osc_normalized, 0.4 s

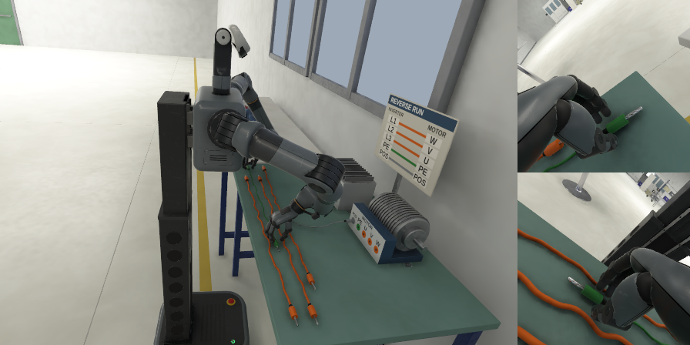R 287 -138 26, -6 -2 -100, -100 -6 6, 22, tips 16 28 123, 25 66 124, 6 66 125, -13 40 67. L 237 524 26, -6 1 -100, 100 8 -6, 27, tips 17 -25 124, 26 -69 124, 6 -68 125, -13 -40 67. Base. Camera 27 -1107 784, 15 89 -43, 99 -12 9

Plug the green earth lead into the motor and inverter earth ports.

[-0.001, -0.004, -0.050, 0.000, 0.000, 0.000, 0.55, 0.000, 0.000, 0.000, 0.000, 0.000, 0.000, 0.000, 0.000, 0.000, 0.000, 0.000, 0.000, -0.001, 0.017, -0.055, 0.000, 0.000, 0.000, 0.44, 0.000, 0.000, 0.000, 0.000, 0.000, 0.000, 0.000, 0.000, 0.000, 0.000, 0.000, 0.000, 0.000, 0.000, 0.000]
